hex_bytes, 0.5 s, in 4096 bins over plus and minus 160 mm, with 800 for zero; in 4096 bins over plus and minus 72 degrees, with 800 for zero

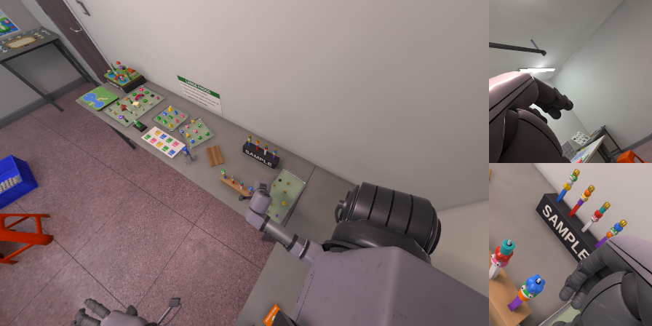R 69 811 292, 0 100 0, 20 0 98, 22, tips 15 29 125, 22 66 126, 5 65 125, -11 40 66, -27 38 59. L -378 600 -125, -77 61 20, 58 79 -19, 96, tips 15 12 123, 26 -105 124, 5 -106 125, -16 -106 122, -40 -102 103. Base. Camera 983, 0 87 50, 100 0 0

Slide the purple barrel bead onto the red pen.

38A5E8A878047FE720C59800800800800800800800800800800800800800800800800800800800800800000800800800800800800800800800800800800800800800800800800
